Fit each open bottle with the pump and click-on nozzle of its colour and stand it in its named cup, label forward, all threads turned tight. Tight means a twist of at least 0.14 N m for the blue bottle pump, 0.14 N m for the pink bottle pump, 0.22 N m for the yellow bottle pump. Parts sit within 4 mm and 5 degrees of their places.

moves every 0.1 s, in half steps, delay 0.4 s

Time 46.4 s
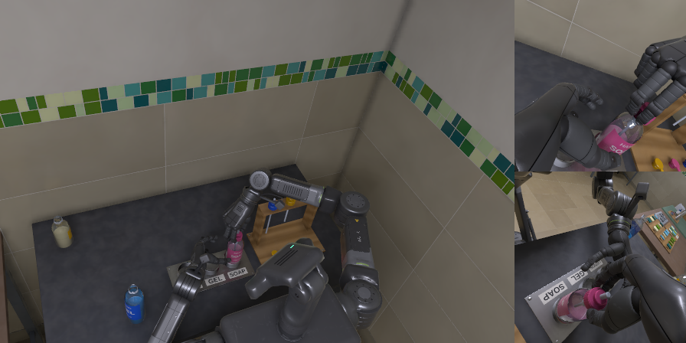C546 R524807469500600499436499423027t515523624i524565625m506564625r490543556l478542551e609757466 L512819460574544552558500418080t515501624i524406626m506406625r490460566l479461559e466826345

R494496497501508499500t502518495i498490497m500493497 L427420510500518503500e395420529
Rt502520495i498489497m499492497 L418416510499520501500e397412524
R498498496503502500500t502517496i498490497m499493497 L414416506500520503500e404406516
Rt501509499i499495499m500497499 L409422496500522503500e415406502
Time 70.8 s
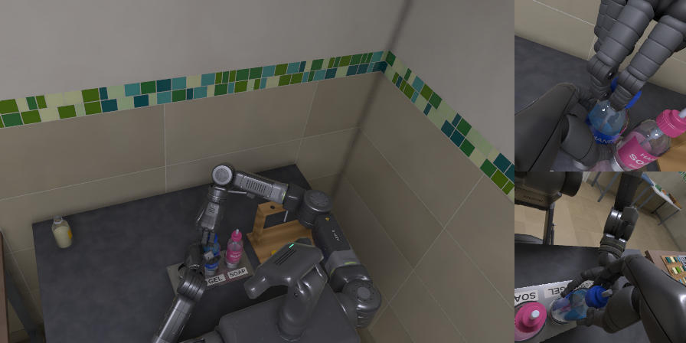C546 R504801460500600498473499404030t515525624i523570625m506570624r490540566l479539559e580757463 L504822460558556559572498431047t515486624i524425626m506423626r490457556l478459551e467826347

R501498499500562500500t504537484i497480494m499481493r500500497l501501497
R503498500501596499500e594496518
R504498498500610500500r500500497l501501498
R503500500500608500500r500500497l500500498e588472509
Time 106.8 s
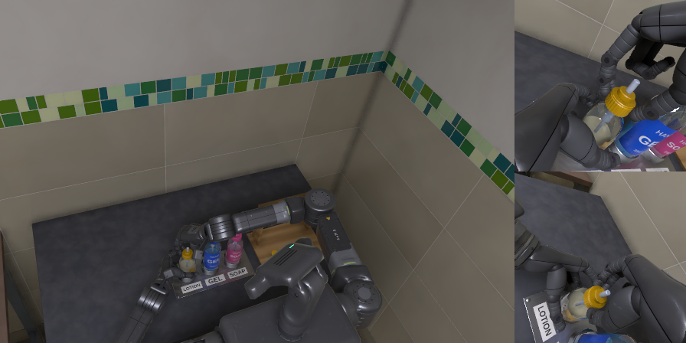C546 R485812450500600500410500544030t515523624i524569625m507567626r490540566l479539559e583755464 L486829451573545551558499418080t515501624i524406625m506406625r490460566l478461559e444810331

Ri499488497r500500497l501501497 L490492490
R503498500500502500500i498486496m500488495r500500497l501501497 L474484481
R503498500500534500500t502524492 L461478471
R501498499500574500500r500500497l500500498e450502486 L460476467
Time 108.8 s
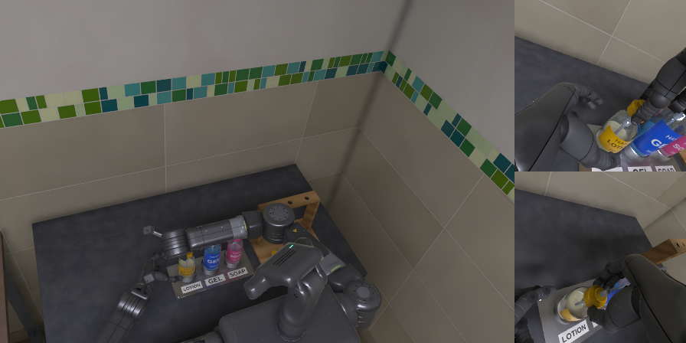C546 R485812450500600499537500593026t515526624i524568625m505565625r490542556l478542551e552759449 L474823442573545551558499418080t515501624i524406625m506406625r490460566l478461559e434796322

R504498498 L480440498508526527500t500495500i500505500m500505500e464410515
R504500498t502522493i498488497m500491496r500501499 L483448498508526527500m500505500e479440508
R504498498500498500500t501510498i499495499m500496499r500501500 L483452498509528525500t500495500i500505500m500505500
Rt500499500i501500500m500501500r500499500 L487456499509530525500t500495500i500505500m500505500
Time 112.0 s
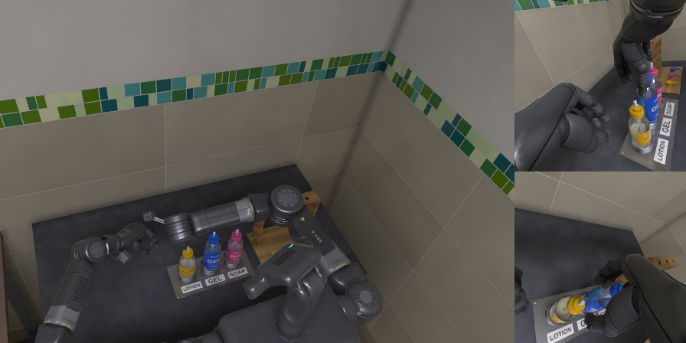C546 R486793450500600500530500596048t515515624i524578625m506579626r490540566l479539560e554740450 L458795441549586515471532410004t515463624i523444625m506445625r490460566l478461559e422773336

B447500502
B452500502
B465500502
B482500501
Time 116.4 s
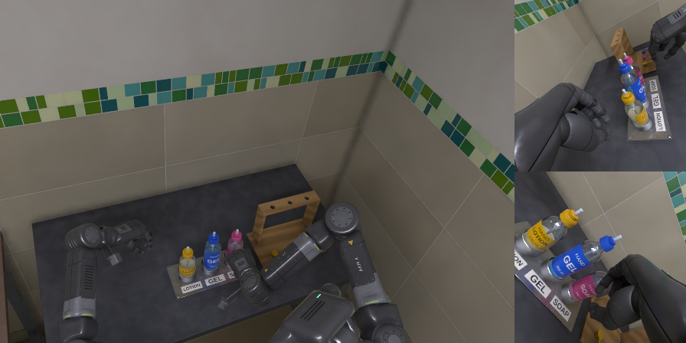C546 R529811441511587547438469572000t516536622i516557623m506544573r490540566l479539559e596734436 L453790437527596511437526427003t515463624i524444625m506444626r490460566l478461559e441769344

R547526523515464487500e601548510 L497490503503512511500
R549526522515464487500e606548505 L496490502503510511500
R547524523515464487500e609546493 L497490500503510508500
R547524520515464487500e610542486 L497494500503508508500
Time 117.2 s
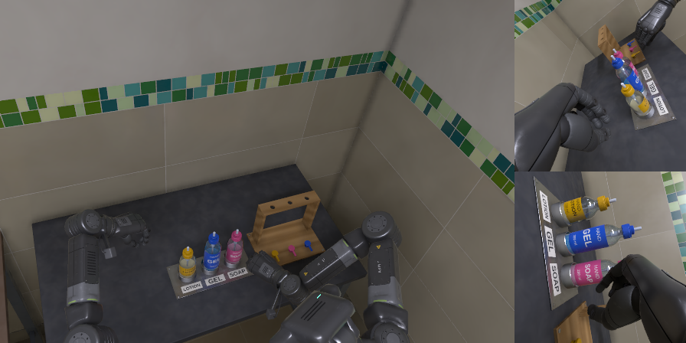C546 R546821450498574567407473527011t515528625i515565626m506544574r490540567l479539559e631748438 L450787439515598512423519439003t515463624i524444625m506444626r490460566l478461559e443764350

R547526523515464487500e587532456
R546524524517462488500e575524456
R547524523517462488500e567522456
R547524523515464487500
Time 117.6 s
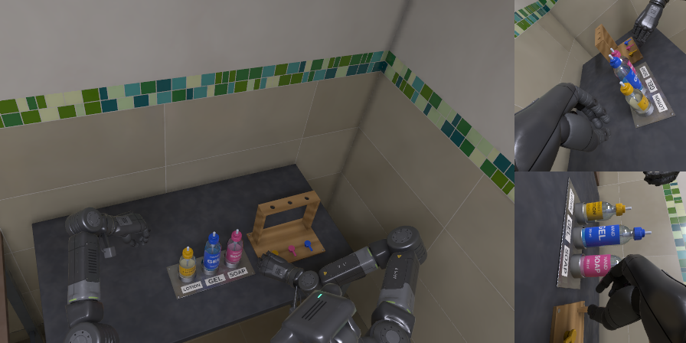C546 R553825454489568572402480504011t515528625i515565626m506544574r490540567l479539559e646753434 L450787439513598512422518440003t515463624i524444625m506444626r490460566l478461559e443763350

R547524523515464487500
R543522522515464487500
R536520518511472488500
R520510508
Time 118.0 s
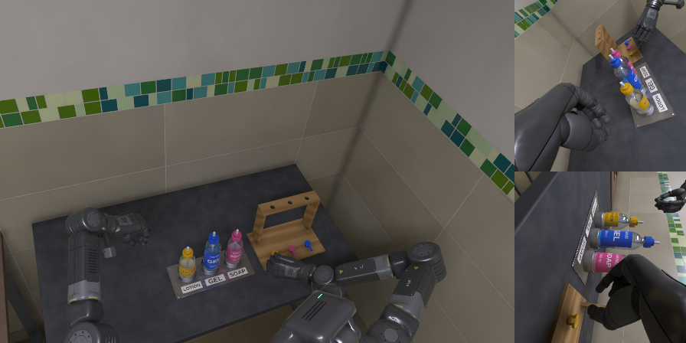C546 R563831460475561575404491475011t515528625i515565626m506544574r490540567l479539559e663759424 L450787439513598512422518440003t515463624i524444625m506444626r490460566l478461559e443763350

hold
hold
hold
hold
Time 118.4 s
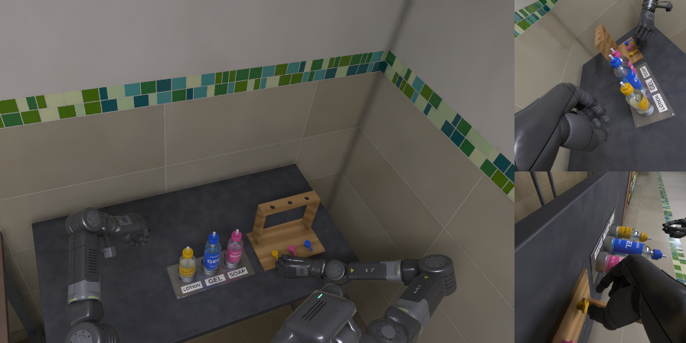C546 R569834464465558574409500458011t515528625i515565626m506544574r490540567l479539559e669763418 L450787439513598512422518440003t515463624i524444625m506444626r490460566l478461559e443763351

L500498497
R497496494 L498498496
hold
hold
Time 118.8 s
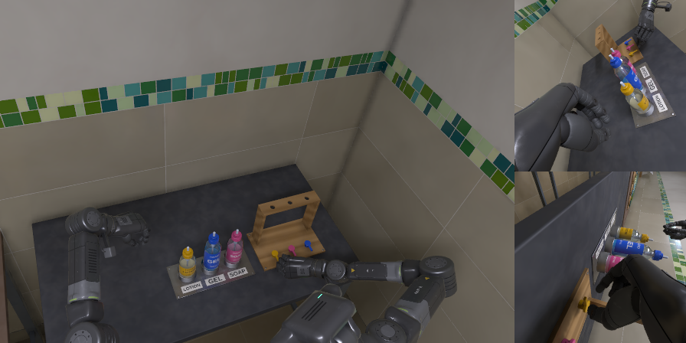C546 R569834464465558574409500458011t515528625i515565626m506544574r490540567l479539559e669763418 L450787439513598512422518440003t515463624i524444625m506444626r490460566l478461559e443763351

hold
R499500501
R496508510
R491518521
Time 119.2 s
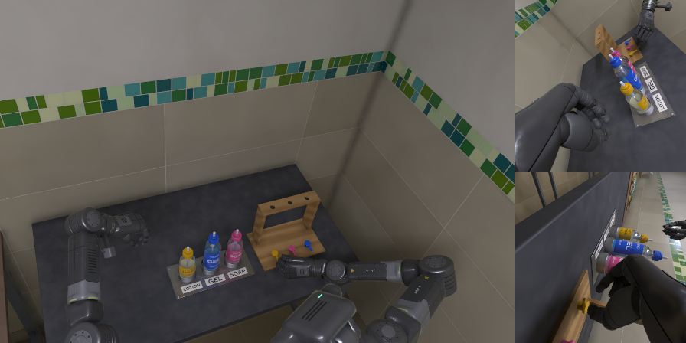C546 R569834463465558574409500458011t515528625i515565626m506544574r490540567l479539559e669762418 L449787439513598512422518440003t515463624i524444625m506444626r490460566l478461559e443763350

R489522526
R489520523
R491516519
R492512514
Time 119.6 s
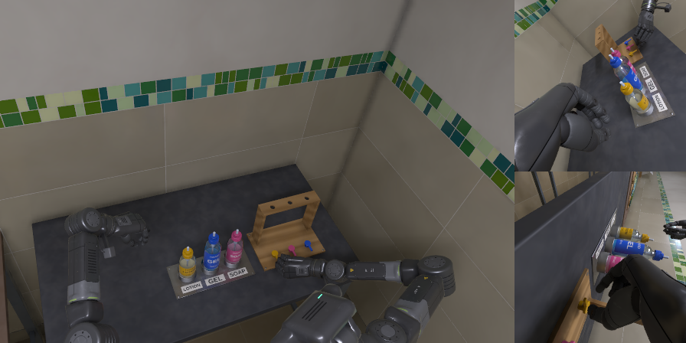C546 R568835465465558574409500458011t515528625i515565626m506544574r490540567l479539559e668763418 L449787439513598512422518440003t515463624i524444625m506444626r490460566l478461559e443763350

R495506509
hold
hold
Rt500504500i501496500
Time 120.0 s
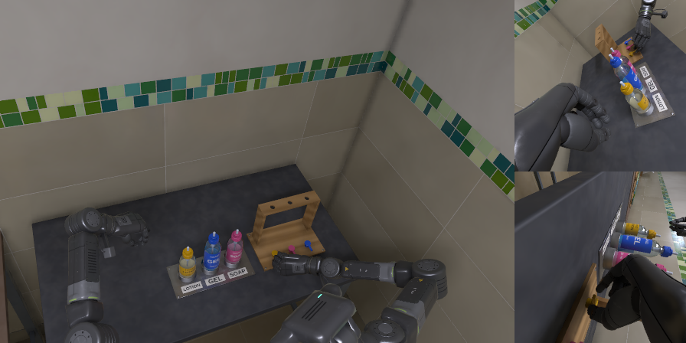C546 R566839469465558574409500458011t515528625i515565626m506544574r490540567l479539559e666769419 L449787439513598512422518440003t515463624i524444625m506444626r490460566l478461559e443763350

Rt500506500i501494500
Rt500506500
Rt500506500i501494500
Rt499505500i500494500
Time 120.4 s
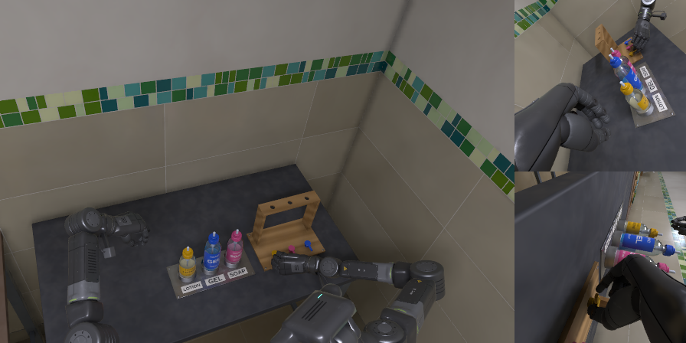C546 R566840470465558574409500458010t515529625i515564626m506544574r490540567l479539559e665771419 L449787439513598512422518440003t515463624i524444625m506444626r490460566l478461559e443763350

Rt499505500i500494500
Rt500502500
Rt501505498i501494498m500500499r500500499
Rt501508497i501492497m500500497r500500497l500500497
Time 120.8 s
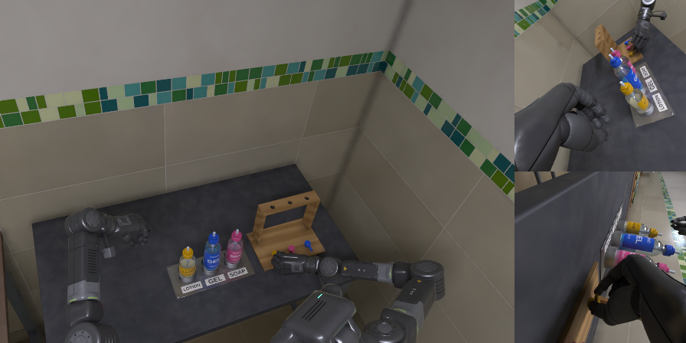C546 R566840470465558574409500458001t515535625i516558626m506544574r490540567l479539559e665771419 L449787439513598512422518440003t515463624i524444625m506444626r490460566l478461559e443763350

hold
R500496497t501511497i501491497m500500497r500500497l501500497
R500482497m500500497r500500497l501501497
R500466497t501510497m500500497r500500497
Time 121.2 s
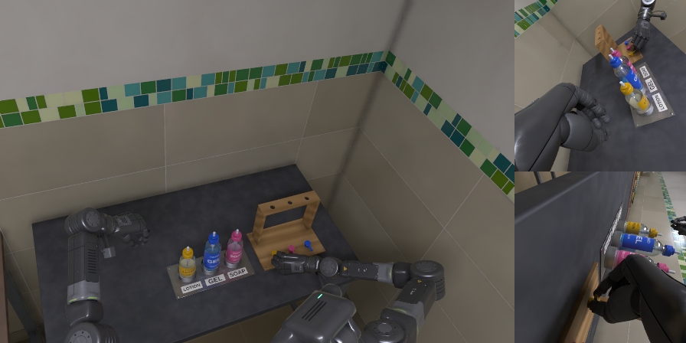C546 R566840470465558574409500458000t515536625i516555626m506544574r490540566l479539559e665771419 L449787439513598512422518440003t515463624i524444625m506444626r490460566l478461559e443763350

R493458493
R481458482t501509498i502490497m500500497r500500497l500500498
R455456460
R436452442500500503500
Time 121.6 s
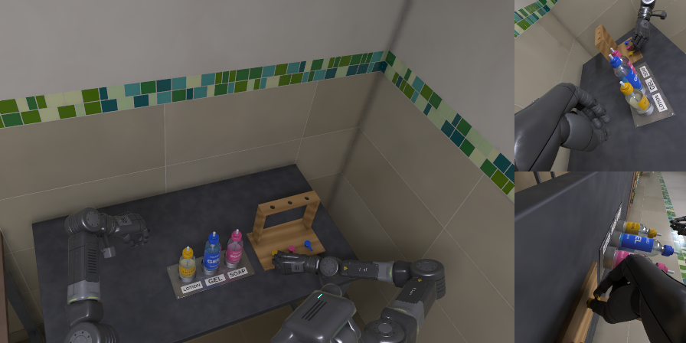C546 R565837470465558574409500458000t515537624i516556626m506544569r490540562l479540555e665768420 L449787439513598512422518440003t515463624i524444625m506444626r490460566l478461559e443763350

R422452428m500501498r500501499l500501499
R418450424499500501500e436462538
R415450424e433476536
R412448427499500501500r500501499e426480534
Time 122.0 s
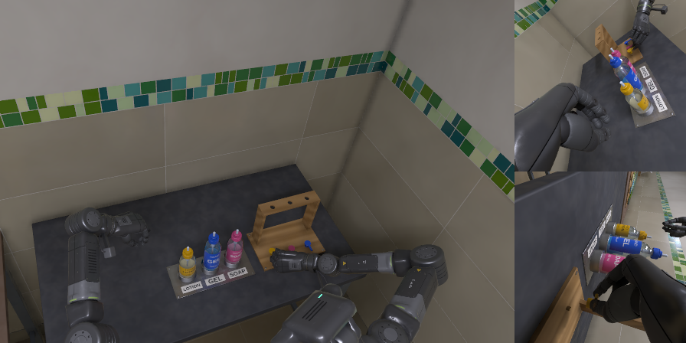C546 R560830465465557574409499458000t515537625i517555626m506544566r490540559l479540553e662759424 L449787439513598512422518440003t515463624i524444625m506444626r490460566l478461559e443763350

R407446436e407472536
R401448447e395464535
R394446457499498501500e386460527 Le501502501
R390446464499498504500e386460518
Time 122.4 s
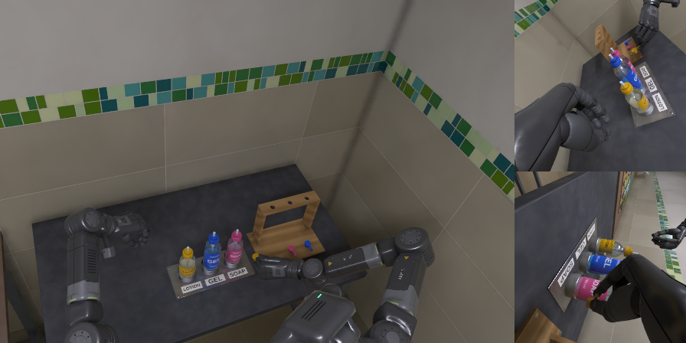C546 R544821452465557574409498458000t515537625i517555626m506545565r490541558l478541552e650751432 L449787439513598512422518440003t515463624i524444625m506444626r490460566l478461559e443763350

R392446474e387460508
R389448480e387460500
R391446484500500503500e394460493
R394452487e399468487
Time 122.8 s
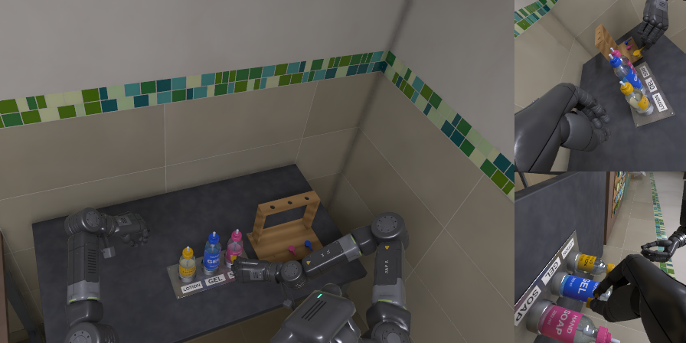C546 R525811442464557573410497457000t515537625i517555626m506545565r490541558l478541552e631744438 L449787439513598512422518440003t515463624i524444625m506444626r490460566l478461559e443763350

R412460496t502509497r499501499e420474485
R434476509499500501500e443486487
R454488525e466496492
R468496533e479504496
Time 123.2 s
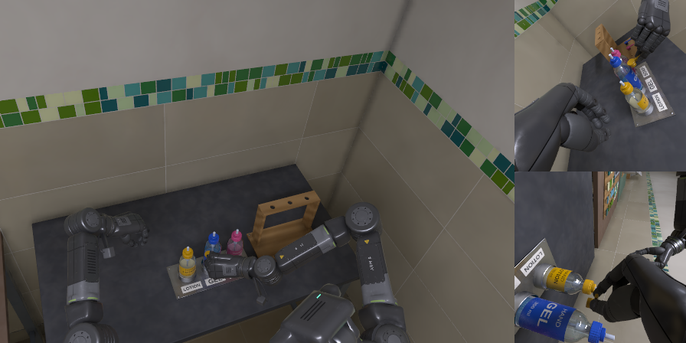C546 R503802438463557573410496457000t515537625i517555626m506545565r490541558l478541552e609737439 L449787439513598512422518440003t515463624i524444625m506444626r490460566l478461559e443764350

R486500526e490504499
R497500511
hold
hold
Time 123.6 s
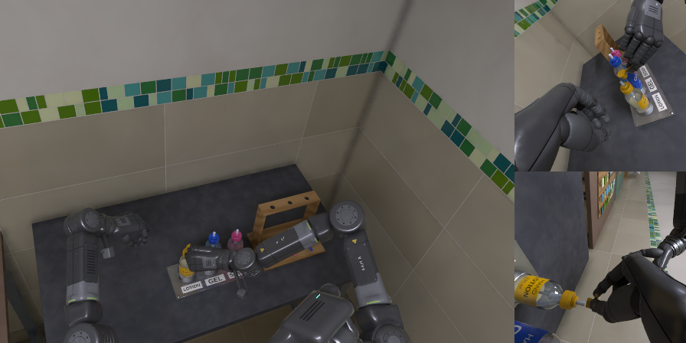C546 R490798441463558573410495458000t515537625i517555626m506545565r490542557l478541552e597733436 L449787439513598512422518440003t515463624i524444625m506444626r490460566l478461559e443764350

R503498497
hold
hold
R506498500
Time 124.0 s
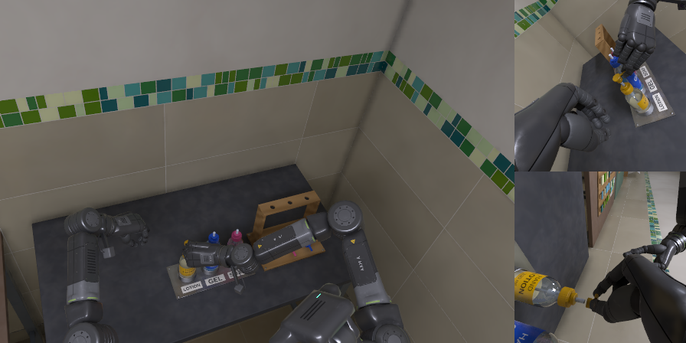C546 R488798444462557573410495458000t515537625i517555626m506545565r490542557l478541552e595733436 L449787439513598512422518440003t515463624i524444625m506444626r490460566l478461559e443764350

hold
hold
R504498498
hold
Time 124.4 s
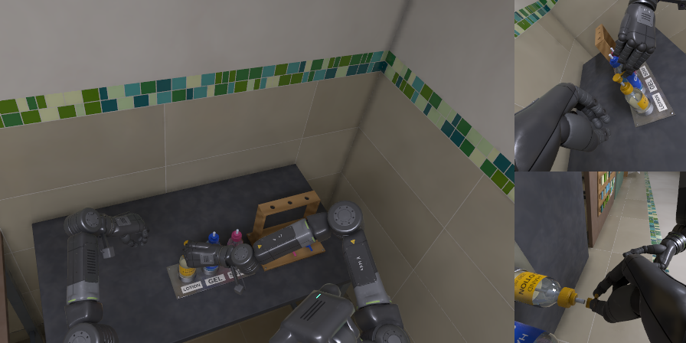C546 R488798443462557573410495458000t515537625i517555626m506545565r490542557l478541552e595733436 L449787439513598512422518440003t515463624i524444625m506444626r490460566l478461559e443764350

hold
R504500498501498501500 L536500509
R504500498503496503500 L567502520e506506508
R506502500504494504500 L598504530
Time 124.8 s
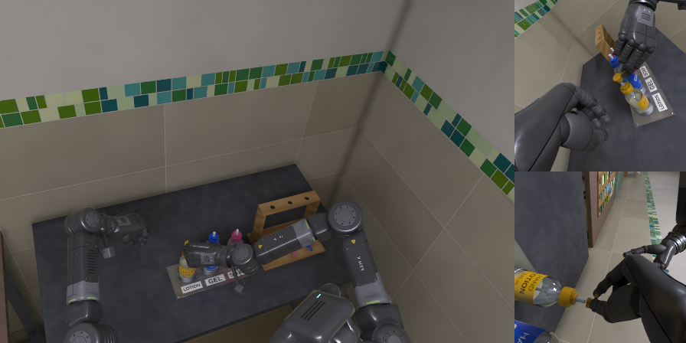C546 R489798443462557573410495457000t515537625i517555626m506545565r490542557l478541552e596733436 L449787439513598512422518440003t515463624i524444625m506444626r490460566l478461559e443764350

R506500500504494504500 L605504531
R506502500504494504500 L613506533
R504500498504494504500 L605508531
L585510526
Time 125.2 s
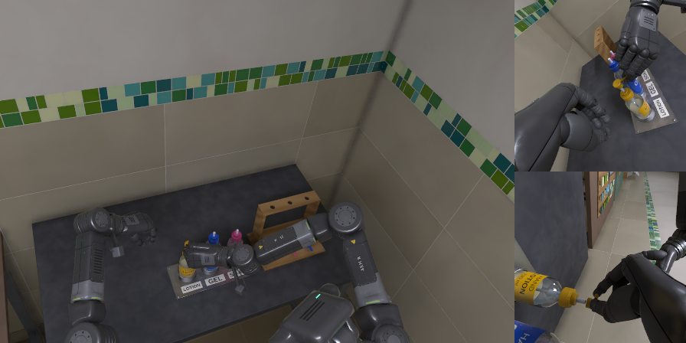C546 R489799443461556573410494456000t515537625i517555626m506545565r490542557l478541552e597734436 L456788441513598512422518440003t515463624i524444625m506444626r490460566l478461559e443765351

L561514520
R501498499 L540520513
L527524509e509508508
L514518502
